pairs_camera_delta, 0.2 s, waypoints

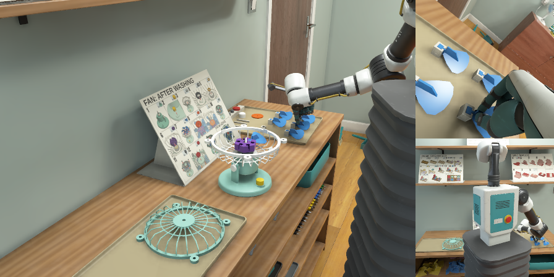R 377 -74 1582, 7 88 47, 53 -44 73, 0, tips 15 39 124, 17 52 125, 7 44 70, -10 40 63, -21 39 57. Base. Camera 627, -2 -91 -41

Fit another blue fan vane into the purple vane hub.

position x=+0 y=-10 z=-4 thumb thumb_x=+1 thumb_y=+12 thumb_z=-4 index index_x=+2 index_y=-10 index_z=-4 middle middle_x=+0 middle_y=+0 middle_z=-4 ring ring_x=+0 ring_y=+0 ring_z=-4 little little_x=+0 little_y=+0 little_z=-3 | base forward=+0 left=+0 turn_left=+0.0
